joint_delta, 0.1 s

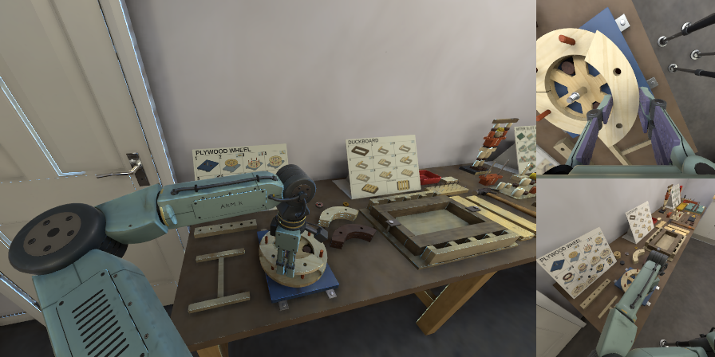R joints -45 108 73 129 -115 -92 -146, 540 -138 96, 0 0 -100, -86 51 0, 40. Torso joints 579. Base. Camera 245 -19 534, 85 -19 -49, -21 -98 0

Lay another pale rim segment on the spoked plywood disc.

R500499501500502500502490 B500500500
